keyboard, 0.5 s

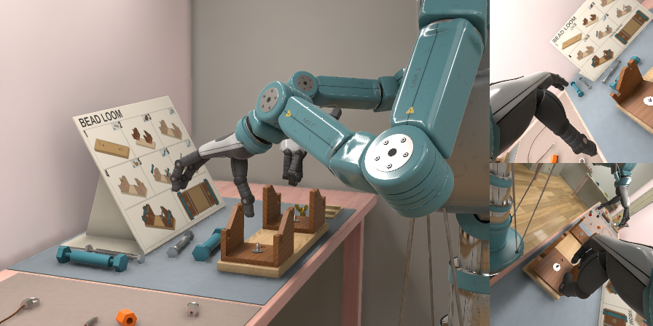R 109 371 1651, 0 100 0, -25 0 -97, 13, tips 17 27 106, 17 66 107, 6 43 73. L -52 318 1305, -18 98 11, 84 21 -51, 96, tips 15 24 116, 21 -117 118, 4 -118 119. Base. Camera 471, 0 19 98, 100 0 0

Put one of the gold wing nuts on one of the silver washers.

R> d16 w80 e21 x1 index 0 1 1
